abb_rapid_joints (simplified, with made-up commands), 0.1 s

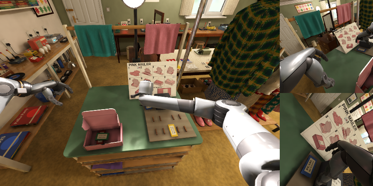R joints 58 41 -73 93 25 -76 68, 659 -121 916, 4 -28 -96, 100 -1 5, 62, tips 16 -7 123, 28 100 125, 6 44 75, -13 41 67. L joints 5 61 12 116 83 -69 11, 545 340 1073, 3 -37 -93, -95 26 -14, 40, tips 17 -7 124, 27 -85 125, 6 -44 75, -13 -40 67. Torso joints 693. Base. Head -6 43. Camera 132 -8 1453, 73 -7 -68, -10 -100 0
T_ROB_R: MoveAbsJ [57.6,41.4,-72.6,92.7,25.2,-76.4,67.6], v10, fine, tool0;
T_ROB_R: g_MoveTo 61.9;
T_ROB_R: Set_thumb [16.1,-6.7,123.4];
T_ROB_R: Set_index [28.4,99.7,125.0];
T_ROB_R: Set_middle [5.6,43.7,75.0];
T_ROB_R: Set_ring [-13.1,40.5,66.9];
T_ROB_L: MoveAbsJ [4.6,61.5,12.2,115.6,82.8,-69.2,10.8], v10, fine, tool0;
T_ROB_L: g_MoveTo 40.5;
T_ROB_L: Set_thumb [16.7,-7.5,123.6];
T_ROB_L: Set_index [27.0,-85.1,124.9];
T_ROB_L: Set_middle [5.6,-43.7,74.6];
T_ROB_L: Set_ring [-13.1,-40.0,66.6];
Set_torso [693.2];
Set_base [0.0,0.0,0.0];
Set_head [-5.7,43.0];

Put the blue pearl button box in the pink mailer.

T_ROB_R: MoveAbsJ [54.8,39.2,-76.1,87.8,21.0,-70.9,70.0], v300, fine, tool0;
T_ROB_R: g_MoveTo 65.4;
T_ROB_R: Set_thumb [16.8,-8.9,122.9];
T_ROB_R: Set_index [28.7,101.4,125.2];
T_ROB_R: Set_middle [5.6,43.4,74.3];
T_ROB_R: Set_ring [-13.2,40.5,66.9];
T_ROB_L: MoveAbsJ [4.5,61.4,12.2,115.6,82.8,-69.1,10.8], v10, fine, tool0;
T_ROB_L: g_MoveTo 40.4;
T_ROB_L: Set_thumb [17.5,-7.6,123.6];
T_ROB_L: Set_index [27.4,-85.8,124.8];
T_ROB_L: Set_middle [5.6,-44.0,75.0];
T_ROB_L: Set_ring [-13.2,-39.8,66.5];
Set_head [-5.5,43.0];
